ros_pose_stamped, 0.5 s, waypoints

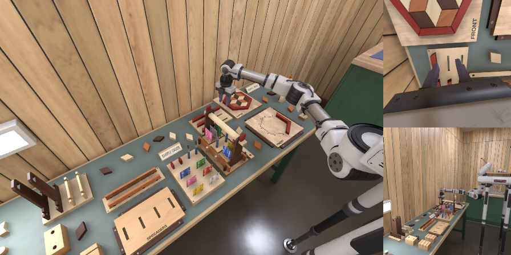R 887 -77 107, -1 0 -100, -99 -16 1, 40. Base. Camera 258 570 809, 58 -37 -72, -57 -82 -4
pose: {position: {x: 0.8868, y: -0.0766, z: 0.1069}, orientation: {x: 0.763, y: -0.647, z: -0.003, w: 0.002}}
gripper: {position: 0.0399}
base: {forward: 0.0000, left: 0.0000, turn_left: 0.000}

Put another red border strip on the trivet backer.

pose: {position: {x: 0.9319, y: -0.0360, z: 0.0761}, orientation: {x: 0.703, y: -0.712, z: -0.002, w: 0.002}}
base: {forward: -0.0001, left: 0.0001, turn_left: 0.000}
